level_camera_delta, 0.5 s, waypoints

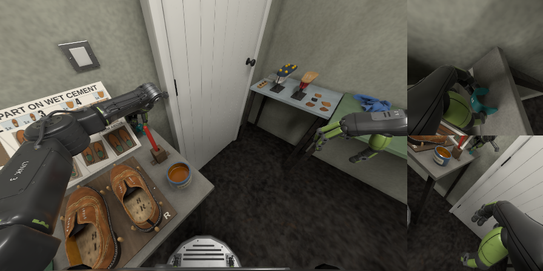R 356 292 221, -1 100 1, -82 -1 57, 61, tips 15 8 124, 24 85 125, 7 85 125, -10 40 66, -22 40 59. L -317 455 495, -16 95 -25, 88 1 -48, 39, tips 14 -19 124, 24 -74 126, 6 -73 126, -10 -41 66, -21 -39 60. Base. Head 0 46. Camera 1397, 0 72 69, 100 0 0

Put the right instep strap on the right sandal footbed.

R499500500500499500501t500500500i500500500m500501500r500500500l500500500 L500502500500500500484t502488498i499507499m500505498r500500495l500500497 B500500500
